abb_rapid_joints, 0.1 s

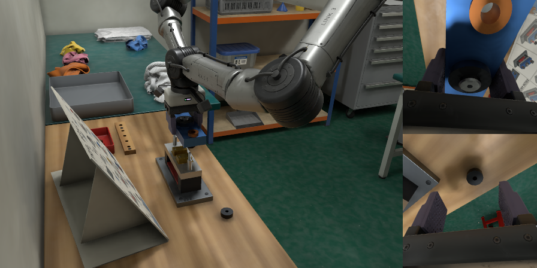R joints 40 46 -100 113 36 -66 -62, 274 -202 90, 0 0 -100, -58 -82 0, 75. L joints 46 16 -86 100 47 -90 -14, 369 -14 184, 0 0 -100, 99 -12 0, 58. Torso joints 577. Base. Camera 746 820 633, -40 -79 -46, -89 45 2
T_ROB_R: MoveAbsJ [40.2,46.4,-100.3,112.9,35.6,-66.3,-62.3], vmax, fine, tool0;
T_ROB_R: g_MoveTo 74.8;
T_ROB_L: MoveAbsJ [46.3,15.8,-85.6,100.4,47.4,-89.6,-14.1], vmax, fine, tool0;
T_ROB_L: g_MoveTo 58.0;
Set_torso [576.9];
Set_base [0.0,0.0,0.0];

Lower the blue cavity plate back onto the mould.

T_ROB_R: MoveAbsJ [40.3,46.6,-101.2,109.9,35.9,-63.2,-66.7], vmax, fine, tool0;
T_ROB_L: MoveAbsJ [44.8,12.5,-86.7,94.6,45.6,-86.8,-15.1], vmax, fine, tool0;
T_ROB_L: g_MoveTo 44.9;
